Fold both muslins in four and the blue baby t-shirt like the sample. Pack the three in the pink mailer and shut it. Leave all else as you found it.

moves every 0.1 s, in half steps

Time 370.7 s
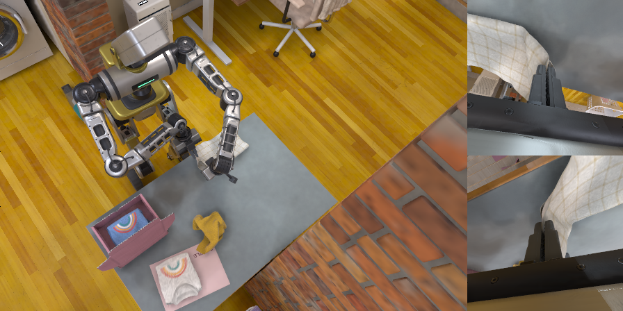C565 R488870417535590474580486558003e415830384 L503867400478593529428504431002e523814457

R502480502486474498500 L505484503505500491500
R502482502486478498500 L505486503505500491500
R502490502491486497500 L502490502503500493500
hold
hold
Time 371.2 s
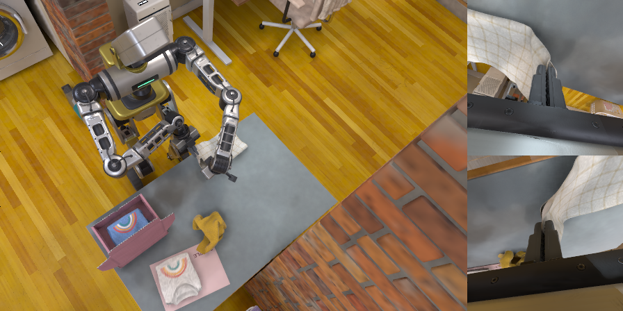C565 R488867417540587472572490569003e415827383 L504865401483594531428510431002e522812456

hold
hold
R503476508496492501500e510478499 L510476511496492499500
R504452514492486499500e516464498 L519452519491486497500
R505440518490484499500 L524440523487484496500
R502442514490484499500 L519440521489484496500
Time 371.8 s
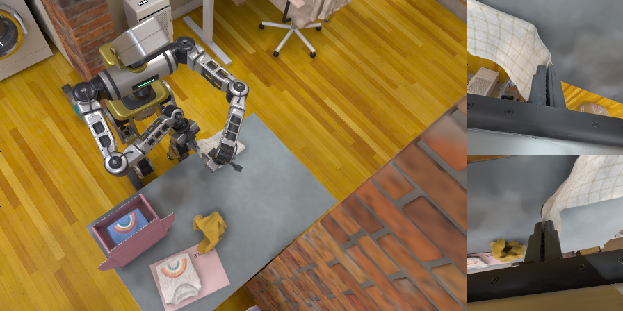C565 R489857420543585470565494576003e417821383 L508855405483596523436506424002e528809462

R501440510492484499500 L515440518490484498500
R501440506492484499500 L513440516490484498500e526462537
R501438504490484499500 L508438513490484498500e521452535
R498436502490482499500 L503436510490484498500e514456524
R498434498494478499500 L499434506493478497500e507462519
